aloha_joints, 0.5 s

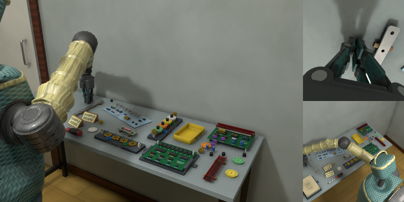R joints 114 -18 33 58 -27 -60 51, 853 244 25, 1 0 -100, -12 -99 0, 7. Torso joints 547. Base. Camera -483 -908 715, 82 43 -38, 46 -89 0
[1.996, -0.309, 0.576, 1.016, -0.474, -1.039, 0.889, 0.06, 0.547, 0.000, 0.000, 0.000]

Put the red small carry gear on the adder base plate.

[2.058, -0.287, 0.610, 1.037, -0.470, -1.084, 0.891, 0.00, 0.546, 0.000, 0.000, 0.000]
